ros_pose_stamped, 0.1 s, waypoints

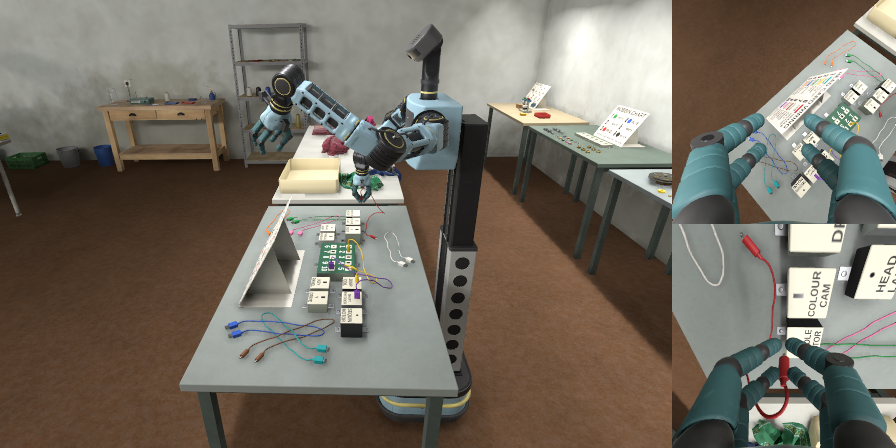R 288 -302 161, 1 -18 -98, 100 2 0, 3, tips 19 -10 131, 19 9 131, -19 11 131, -19 -12 132. L 575 362 594, 39 -40 -83, -71 -70 0, 40, tips 19 28 131, 19 -28 131, -19 -28 131, -19 28 131. Base. Camera 321 1536 888, 5 -90 -43, -100 -4 -2
right_pose: {position: {x: 0.2877, y: -0.3021, z: 0.1608}, orientation: {x: 0.698, y: 0.710, z: -0.062, w: 0.066}}
right_gripper: {position: 0.0027}
right_thumb: {thumb_x: 0.0186, thumb_y: -0.0097, thumb_z: 0.1309}
right_index: {index_x: 0.0186, index_y: 0.0092, index_z: 0.1315}
right_middle: {middle_x: -0.0186, middle_y: 0.0109, middle_z: 0.1314}
right_ring: {ring_x: -0.0186, ring_y: -0.0124, ring_z: 0.1322}
left_pose: {position: {x: 0.5747, y: 0.3617, z: 0.5939}, orientation: {x: 0.883, y: -0.368, z: 0.268, w: 0.113}}
left_gripper: {position: 0.0402}
left_thumb: {thumb_x: 0.0186, thumb_y: 0.0283, thumb_z: 0.1313}
left_index: {index_x: 0.0186, index_y: -0.0281, index_z: 0.1314}
left_middle: {middle_x: -0.0186, middle_y: -0.0279, middle_z: 0.1310}
left_ring: {ring_x: -0.0186, ring_y: 0.0279, ring_z: 0.1308}
base: {forward: 0.0000, left: 0.0000, turn_left: 0.000}

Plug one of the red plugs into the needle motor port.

right_pose: {position: {x: 0.3112, y: -0.3291, z: 0.1362}, orientation: {x: 0.697, y: 0.698, z: -0.116, w: 0.115}}
right_thumb: {thumb_x: 0.0186, thumb_y: -0.0096, thumb_z: 0.1312}
right_index: {index_x: 0.0186, index_y: 0.0093, index_z: 0.1315}
right_middle: {middle_x: -0.0186, middle_y: -0.0091, middle_z: 0.1214}
right_ring: {ring_x: -0.0186, ring_y: 0.0111, ring_z: 0.1207}
left_pose: {position: {x: 0.5745, y: 0.3612, z: 0.5940}, orientation: {x: 0.883, y: -0.368, z: 0.268, w: 0.113}}
left_gripper: {position: 0.0397}
left_middle: {middle_x: -0.0186, middle_y: -0.0268, middle_z: 0.1310}
left_ring: {ring_x: -0.0186, ring_y: 0.0276, ring_z: 0.1310}
base: {forward: 0.0000, left: 0.0002, turn_left: 0.000}
